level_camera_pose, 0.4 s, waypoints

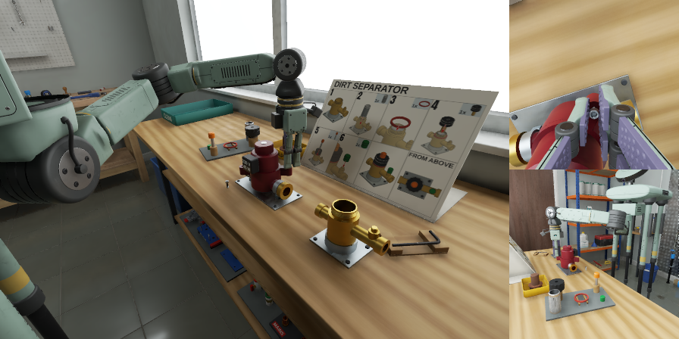R 78 295 630, 0 100 0, 27 0 -96, 9. Base. Camera 390, -3 45 89, 100 7 0
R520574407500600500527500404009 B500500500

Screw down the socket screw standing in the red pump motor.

R519574406500600500434499425006
